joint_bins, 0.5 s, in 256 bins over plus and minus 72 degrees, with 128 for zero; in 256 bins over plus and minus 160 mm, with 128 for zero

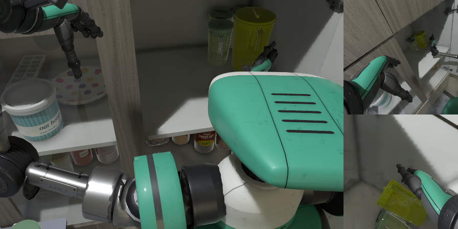R joints 32 21 -31 99 116 74 -18, 612 -263 1328, 96 -9 25, -12 -99 11, 0, tips 64 96 80, 23 80 105, 5 84 111, -13 79 106, -32 68 92. L joints 109 70 -25 101 114 -115 32, 239 305 1587, 13 -30 -95, -90 36 -24, 96, tips 15 12 123, 21 -106 124, 4 -106 125, -13 -107 122, -28 -104 102. Torso joints 437. Camera -316 228 1884, 74 -13 -66, -18 -98 -1

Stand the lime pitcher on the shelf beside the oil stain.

129 125 131 127 124 137 126 0 128 128 128 128 128 128 128 128 128 128 128 128 128 128 128 128 128 128 128 128 128 128 255 128 128 128 128 128 128 128 128 128 128 128 128 128 128 128 128
